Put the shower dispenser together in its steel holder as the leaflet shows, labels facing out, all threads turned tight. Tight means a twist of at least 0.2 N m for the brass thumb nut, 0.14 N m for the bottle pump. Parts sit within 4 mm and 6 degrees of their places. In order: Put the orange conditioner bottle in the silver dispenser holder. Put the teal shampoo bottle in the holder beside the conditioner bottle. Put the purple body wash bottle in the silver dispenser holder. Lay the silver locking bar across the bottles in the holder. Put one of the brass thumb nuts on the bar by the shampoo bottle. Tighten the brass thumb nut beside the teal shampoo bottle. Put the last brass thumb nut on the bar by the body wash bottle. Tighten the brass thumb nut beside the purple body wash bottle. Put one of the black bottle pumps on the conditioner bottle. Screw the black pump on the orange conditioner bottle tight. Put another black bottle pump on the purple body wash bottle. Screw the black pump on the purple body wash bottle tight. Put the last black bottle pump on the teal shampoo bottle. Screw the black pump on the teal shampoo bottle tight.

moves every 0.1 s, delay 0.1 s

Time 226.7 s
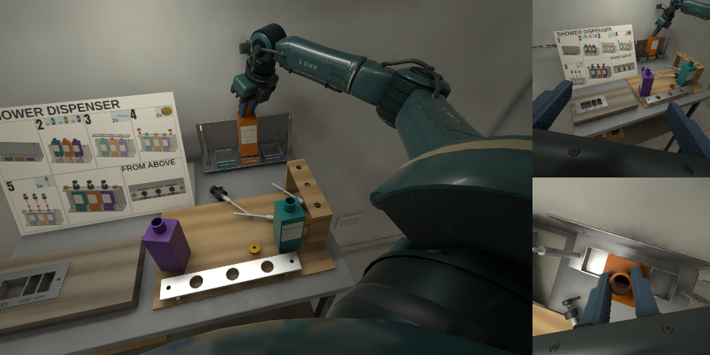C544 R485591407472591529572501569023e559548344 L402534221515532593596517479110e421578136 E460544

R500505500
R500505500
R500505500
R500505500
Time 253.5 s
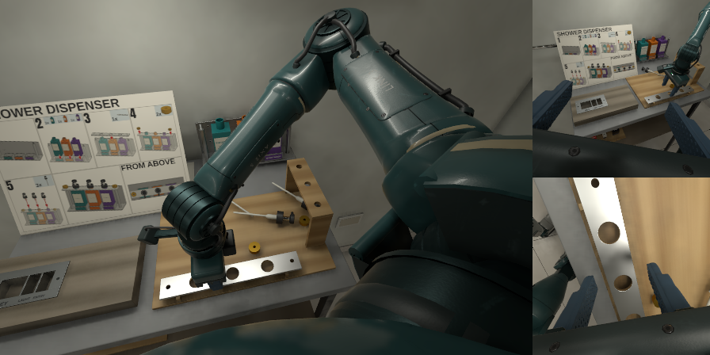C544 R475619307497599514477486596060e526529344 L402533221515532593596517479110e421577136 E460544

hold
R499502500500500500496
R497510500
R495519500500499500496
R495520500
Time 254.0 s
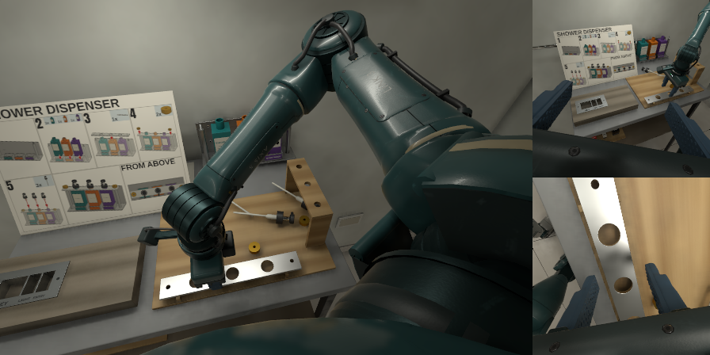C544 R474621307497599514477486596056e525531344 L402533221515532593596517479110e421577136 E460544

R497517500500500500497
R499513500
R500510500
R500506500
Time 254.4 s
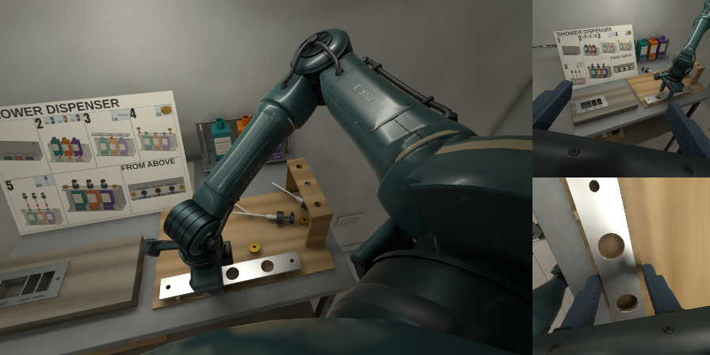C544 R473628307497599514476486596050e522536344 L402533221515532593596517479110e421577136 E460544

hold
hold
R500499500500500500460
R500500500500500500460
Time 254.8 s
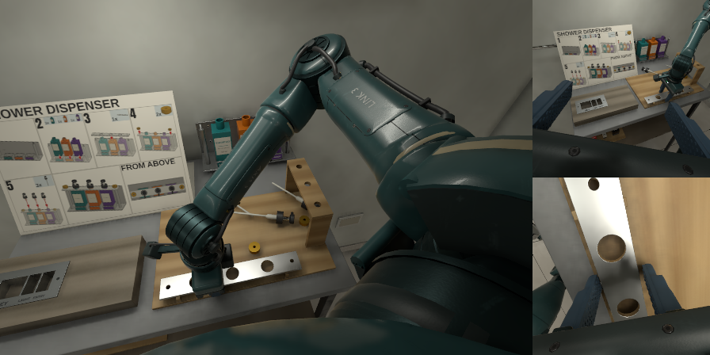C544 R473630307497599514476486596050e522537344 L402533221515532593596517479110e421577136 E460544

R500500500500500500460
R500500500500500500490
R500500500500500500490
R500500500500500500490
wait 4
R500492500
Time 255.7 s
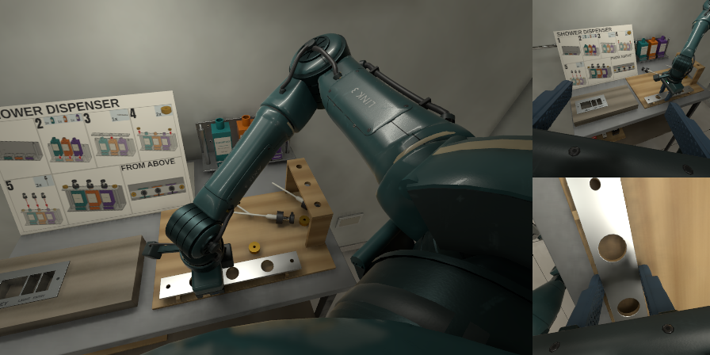C544 R473630307497599514476486596042e522537344 L402533221515532593596517479110e421577136 E460544

R500483502
R500471508e511477501
R501462515
R501457522
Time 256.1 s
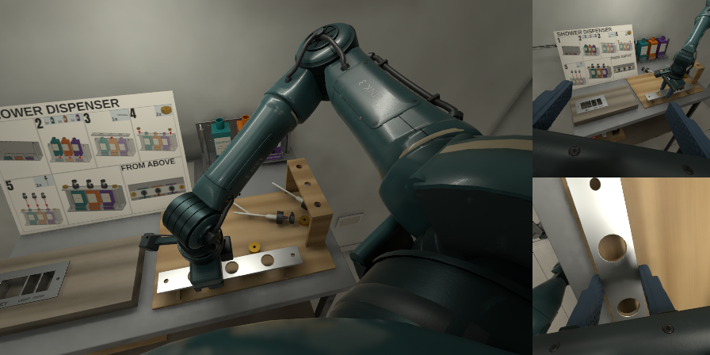C544 R473623308497599514476486596042e524532344 L402533221515532593596517479110e421577136 E460544

R502456525
R501456526
R501458527
R501461529e524483496
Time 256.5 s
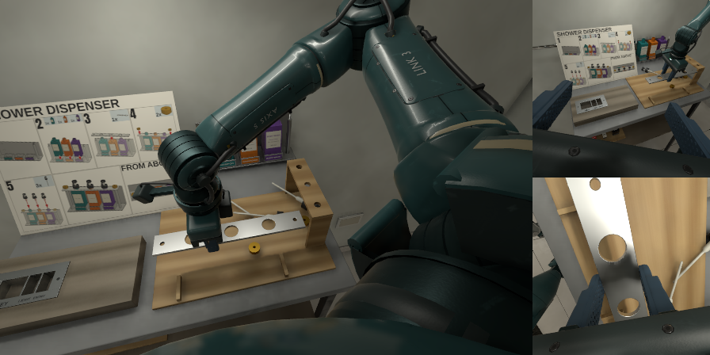C544 R473604318497599513476486596042e537522344 L402534221515532593596517479110e421578136 E460544

R501466532e521487496
R502474537e519493497
R502481541
R502489545
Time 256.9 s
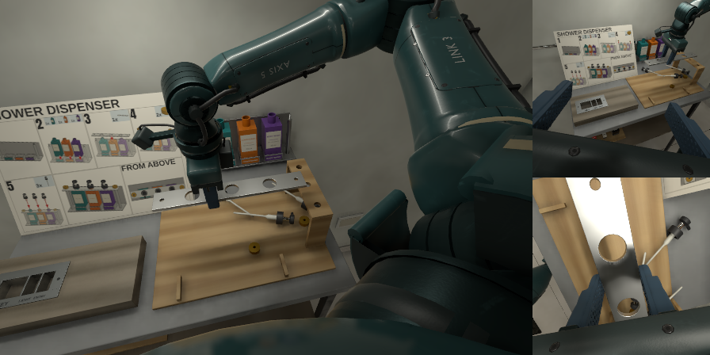C544 R474589332497599513477486596042e547516343 L402534221515532593596517479110e421578136 E460544

R502495548
R502498551
R502499551
R502500550
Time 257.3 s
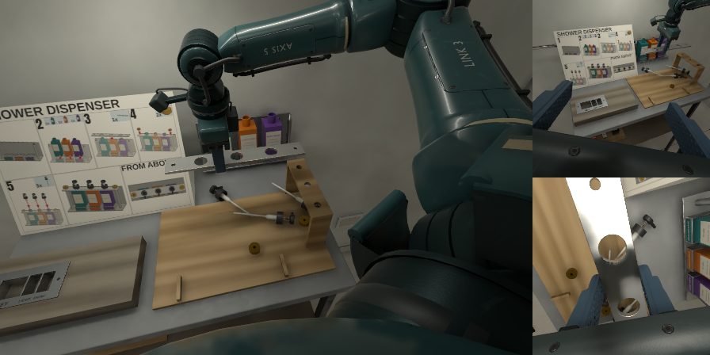C544 R475586353498599513477487596042e551519343 L402534221515532593596517479110e421578136 E460544

R502501549
R502502550e489504502
R502503552501500501500e486503502
R502503553
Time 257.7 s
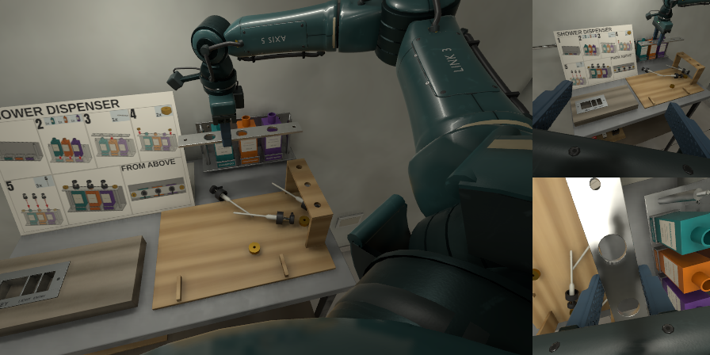C544 R476587375498599513477487596042e548521344 L402534221515532593596517479110e421578136 E460544

R501504551
R499507544
R497509537
R496508527
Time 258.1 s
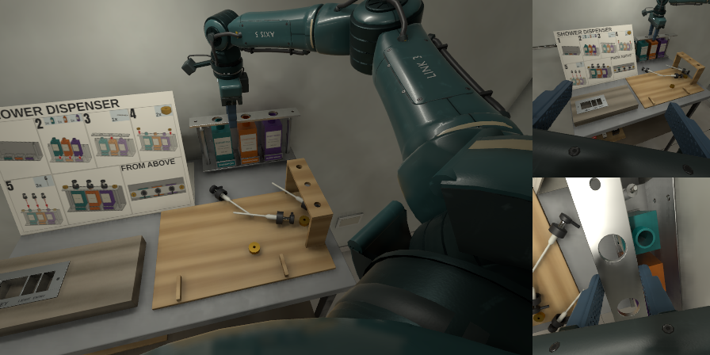C544 R477589396497599513477487596042e539525345 L402534221515532593596517479110e421577135 E460544

R496506517
R497503508
hold
hold
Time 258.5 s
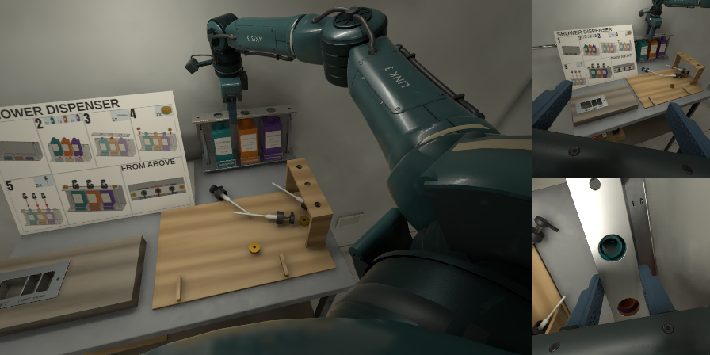C544 R476591405497599513477486596042e531529345 L402534221515532593596517479110e421577135 E460544

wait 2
R501501499500500499500
R502503499
R502502499500500499500
hold
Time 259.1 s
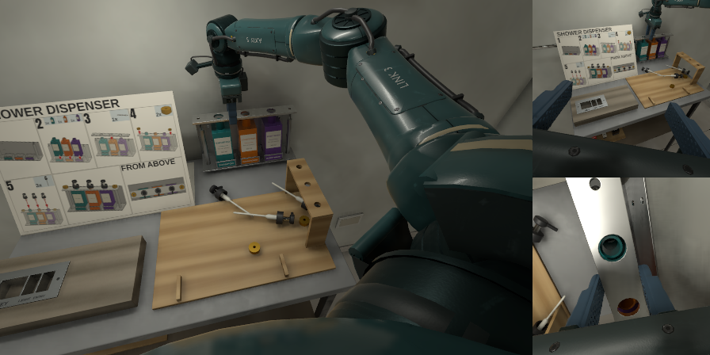C544 R476592405498599514476486596042e531529345 L402534221515532593596517479110e421577136 E460544

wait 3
R500500500
hold
R500501500
R500503500
R500504500
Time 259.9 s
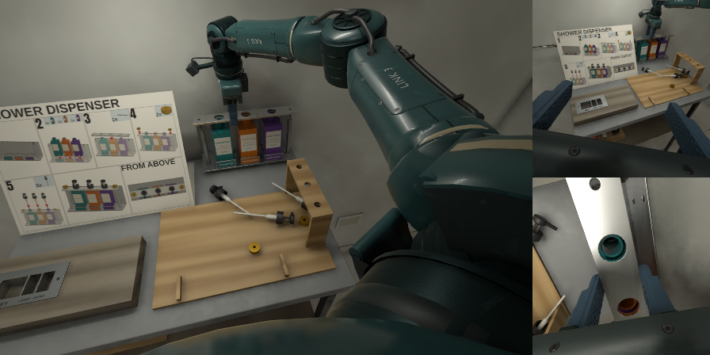C544 R476593405498599513476486596042e531530345 L402534221515532593596517479110e421577136 E460544

R500505499
R500505499
R501504499
R500504500
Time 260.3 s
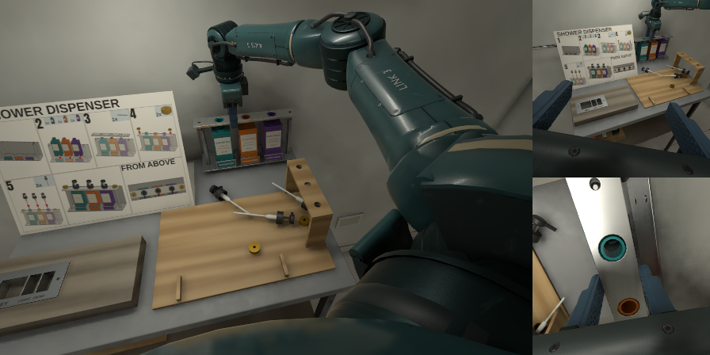C544 R476595404498599514476486596042e531531345 L402534221515532593596517479110e421577136 E460544

R500504500
R500504500
R500504500
R500505500
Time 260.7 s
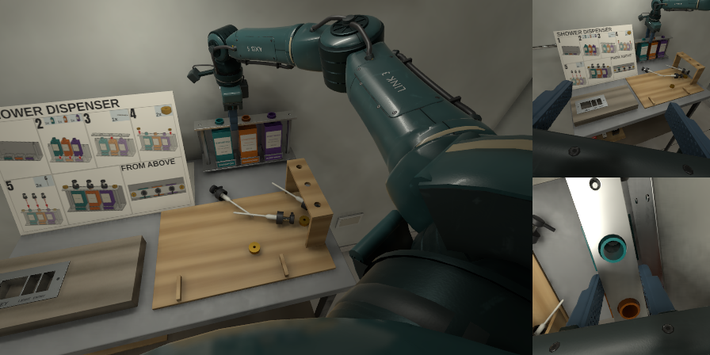C544 R476597404498599513476486596042e531531345 L402534221515532593596517479110e421577136 E460544

R500504500
R500504500
R500504500
R500503499
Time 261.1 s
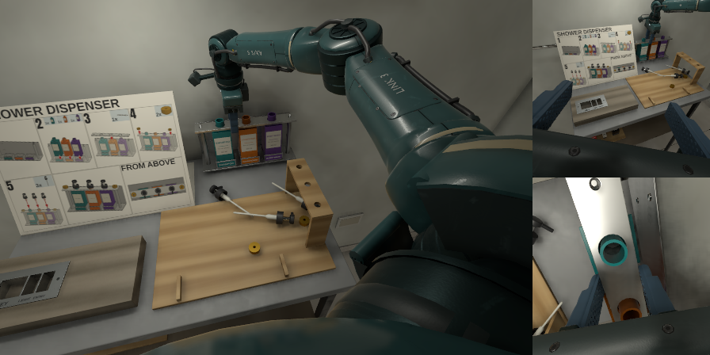C544 R476599404498599514476486596042e531532345 L402534221515532593596517479110e421577136 E460544

R500503499
R500500500
hold
hold
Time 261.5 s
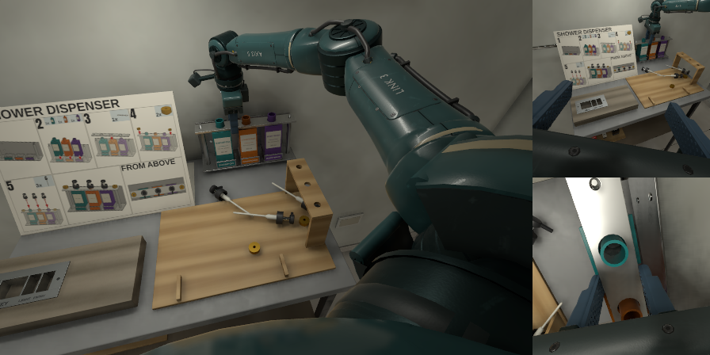C544 R476599404498599514476486596042e531533346 L402534221515532593596517479110e421578136 E460544

hold
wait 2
R500500500500500500510
hold
hold
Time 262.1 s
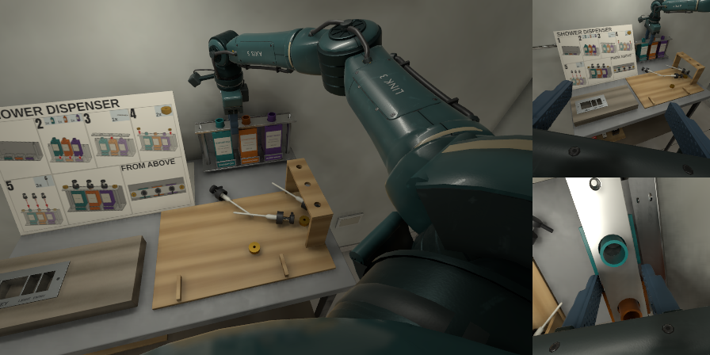C544 R476599404498599514476486596051e531533346 L402534221515532593596517479110e421577136 E460544

hold
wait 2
R501494496
R502487491
R505484481499500502500
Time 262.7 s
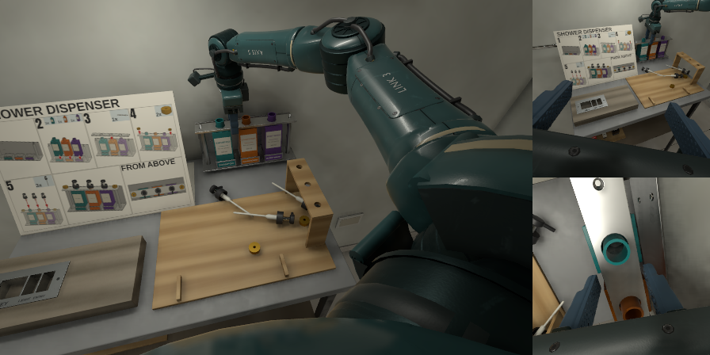C544 R476598403498599514476486596052e532532345 L402534221515532593596517479110e421577135 E460544

R508486469497500504500
R511490459497500505500
R512493454497501506500
R512496452496501507500
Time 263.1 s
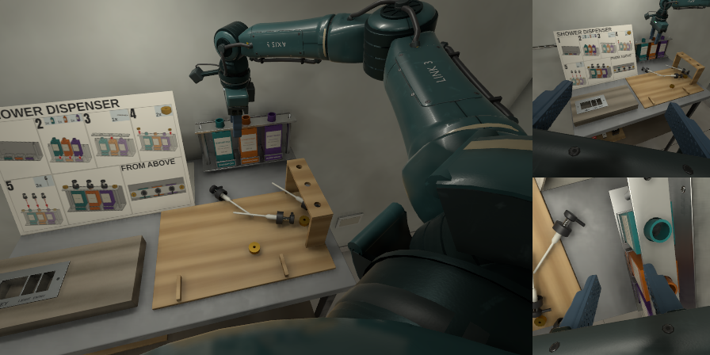C544 R480592389492599511477488597052e546527345 L402534221515532593596517479110e421577136 E460544

R512497454496500507500
R511498455496500507500
R511499454495500506500e534501489
R512500454495500506500
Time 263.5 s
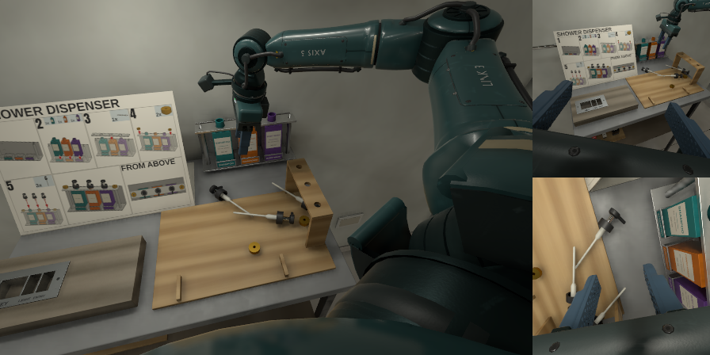C544 R485591369482598506479490597052e564527342 L402534221515532593596517479110e421577136 E460544

R512502454496500507500
R511506456496501507500
R510510459496501506500
R509517463496500506500
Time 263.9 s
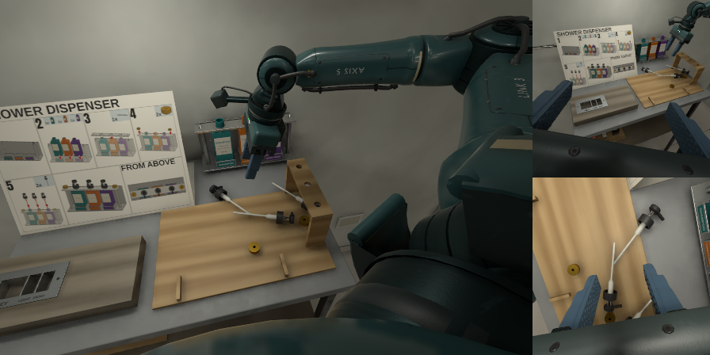C544 R490593350472596501481494598052e578530337 L402533221515532593596517479110e421577136 E460544

R508524466496500507500
R507530470496500507500
R506534472496500507500
R506537474496500507500
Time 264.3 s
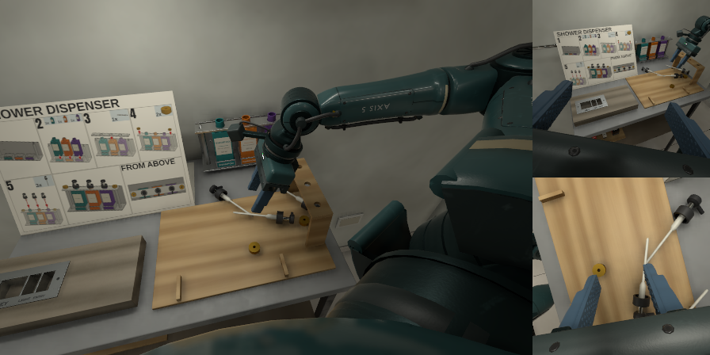C544 R494604336463593496481497598052e587536332 L402533221515532593596517479110e421577136 E460544

R506536475497501506500
R505530480497501505500
R503521485498500504500
R502511493
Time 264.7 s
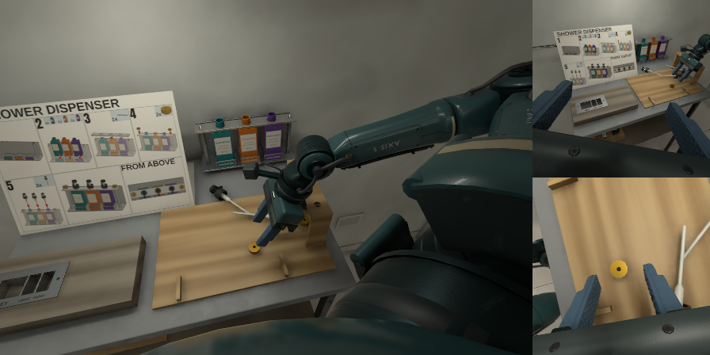C544 R496618326455589492482500598052e590541329 L402533221515532593596517479110e421577136 E460544

hold
R500500500
hold
R499502500500500500494
R496510500
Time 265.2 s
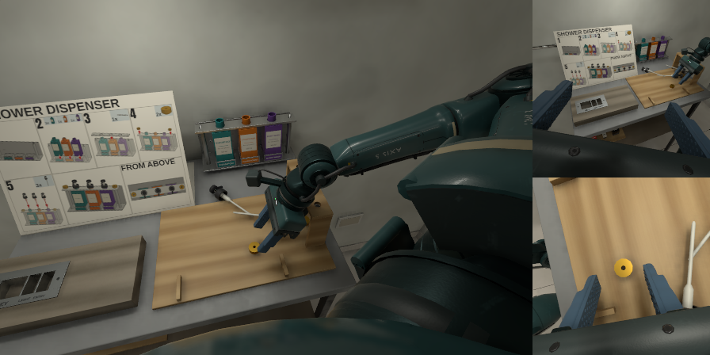C544 R496620325454588491482500598052e591541329 L402533221515532593596517479110e421577136 E460544

R494518500499500500493
R493519500
R495516500500500500497
R496512500e493507504
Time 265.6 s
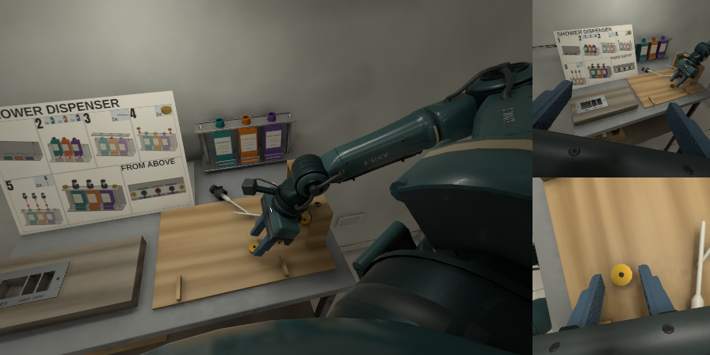C544 R494627325454588491481501598039e586542332 L402533221515532593596517479110e421577135 E460544

R497509500e495506503
R499505500
R499501500
hold
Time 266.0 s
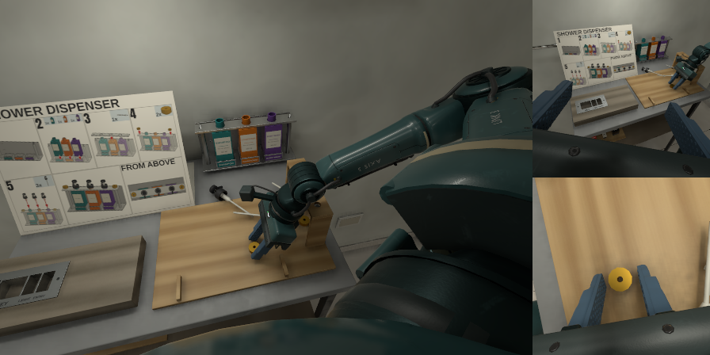C544 R493630325454588491481501598038e583544334 L402534221515532593596517479110e421577136 E460544

R500500500500500500462
hold
hold
hold
hold
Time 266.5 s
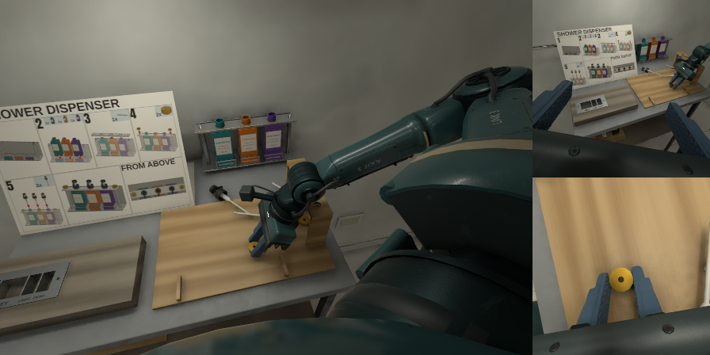C544 R493630325454588491481501598026e583544334 L402534221515532593596517479110e421577136 E460544

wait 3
R503492500
R505483501
R504474501
R500467503
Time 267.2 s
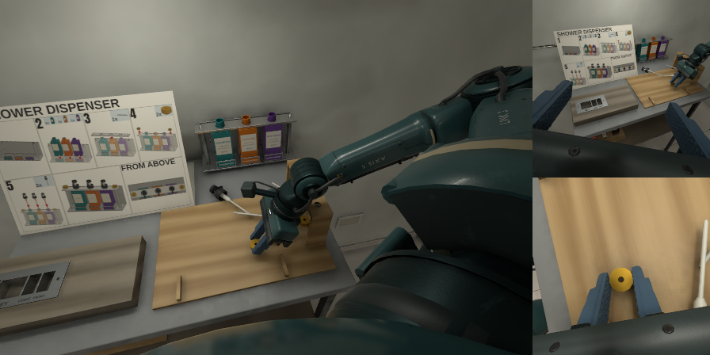C544 R494627325454588491481500598026e586543332 L402534221515532593596517479110e421577136 E460544

R487463510
R475464519
R473471527500501500500
R475477532
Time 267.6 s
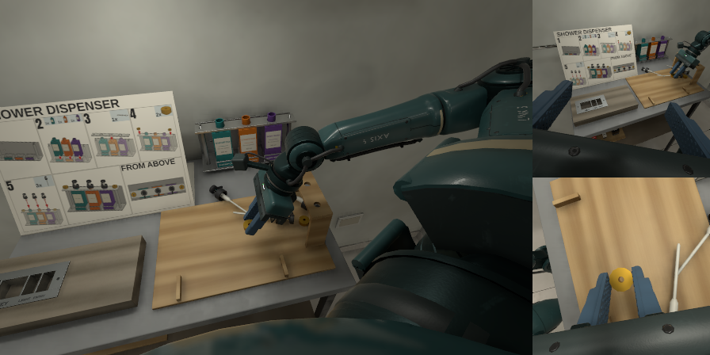C544 R489612330454588491482501598026e586540332 L402534221515532593596517479110e421577136 E460544

R476480537e477490514 Le500500500
R476480541
R475480544501501500500
R475481544
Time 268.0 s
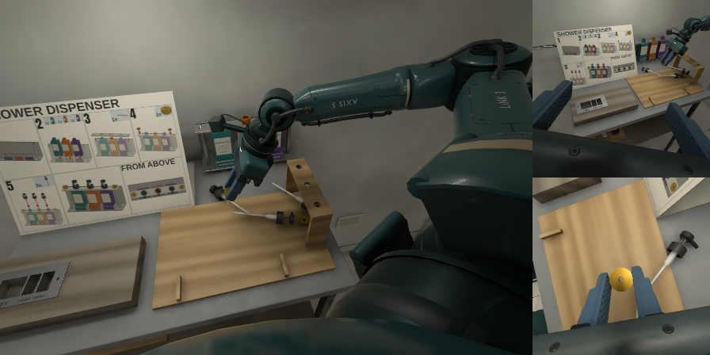C544 R478602345454588491483501598026e576537338 L402534221515532593596517479110e421577136 E460544

R476482544
R477483545500501501500
R478485546
R479487548501501500500e464494508
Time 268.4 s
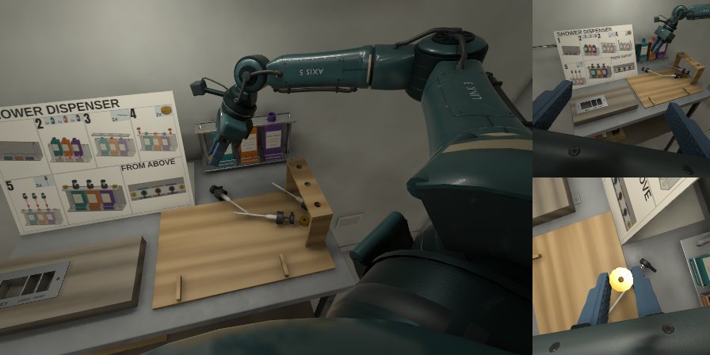C544 R467594364454588492484501599026e563535343 L402534221515532593596517479110e421578136 E460544

R480488549501502500500e461497507
R480488549e457500505
R482492545
R484494542
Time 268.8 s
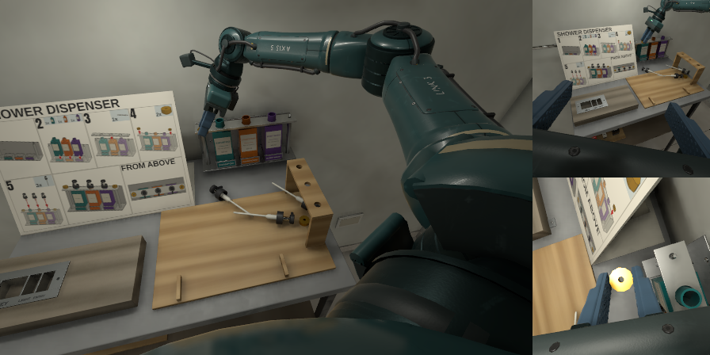C544 R458589385454588492485501599026e545534346 L402534221515532593596517479110e421577136 E460544

R490501531501501500500
R494506520
R498507510
R500503504
